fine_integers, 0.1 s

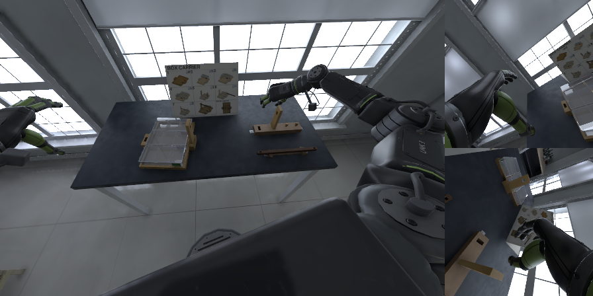R 574 -445 209, 49 -12 -87, 26 97 1, 49, tips 15 15 124, 24 79 125, 6 78 125, -10 40 66, -22 39 60. L 521 309 357, 56 -12 -82, -80 17 -57, 96, tips 15 20 118, 21 -114 120, 4 -114 121, -13 -115 117, -28 -112 97. Base. Camera 92 -25 660, 56 -20 -81, -34 -94 0
57402,-44522,20873,3496,25965,-757,4859,1549,1487,12448,2365,7859,12513,603,7833,12543,-994,3998,6600,-2154,3928,5955,52109,30872,35719,-16876,20889,-6592,9600,1535,1979,11847,2127,-11353,11965,404,-11426,12074,-1288,-11459,11665,-2822,-11195,9689,0,0,0

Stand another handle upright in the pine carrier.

56803,-49213,20766,3373,26007,-829,4848,1533,1485,12447,2434,7836,12508,600,7827,12547,-998,3989,6598,-2107,3909,5893,52114,30849,35719,-16876,20889,-6591,9600,1494,2018,11898,2140,-11377,11917,406,-11415,12079,-1286,-11462,11661,-2822,-11267,9638,0,0,3
